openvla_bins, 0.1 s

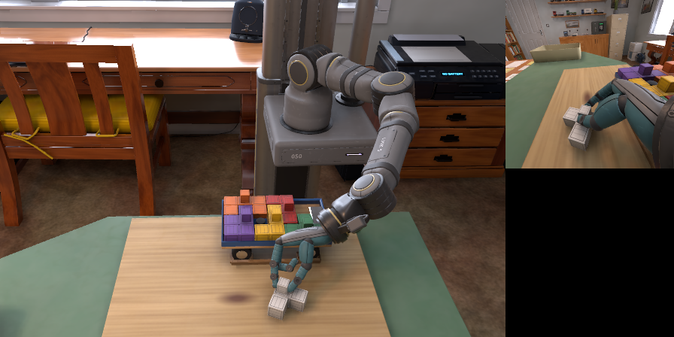R 51 195 769, -30 94 -17, -92 -24 30, 4, tips 12 24 104, 13 50 106, 5 32 59. Camera 1519, 2 -81 -58

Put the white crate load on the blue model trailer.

129 117 123 128 126 127 0 128 128 128 128 128 128 128 128 128
